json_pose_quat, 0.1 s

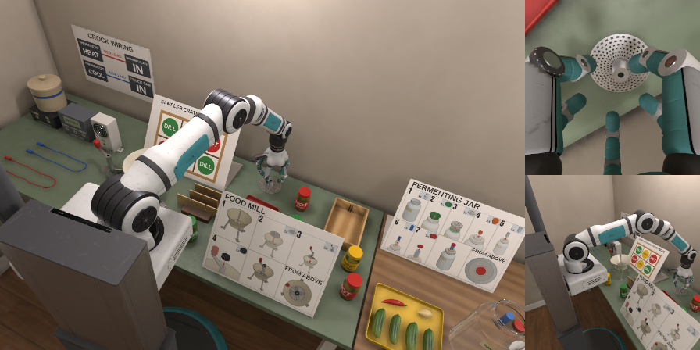R 702 -202 863, 0 0 -100, 99 -17 0, 65, tips 0 -40 147, 38 -13 146, 24 33 147, -24 33 146, -38 -13 147. Base. Camera -347 -399 1924, 69 16 -71, 32 -94 10
{"arm": {"position": [0.702, -0.202, 0.863], "rotation": [0.000, -0.764, -0.646, 0.000], "gripper": 0.065, "thumb": [0.000, -0.040, 0.147], "index": [0.038, -0.013, 0.146], "middle": [0.024, 0.033, 0.147], "ring": [-0.024, 0.033, 0.146], "little": [-0.038, -0.013, 0.147]}, "base": [0.000, 0.000, 0.000]}

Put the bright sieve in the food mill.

{"arm": {"rotation": [0.000, -0.764, -0.645, 0.000], "gripper": 0.063, "thumb": [0.000, -0.038, 0.147], "index": [0.037, -0.012, 0.146], "middle": [0.023, 0.032, 0.147], "little": [-0.038, -0.012, 0.146]}}
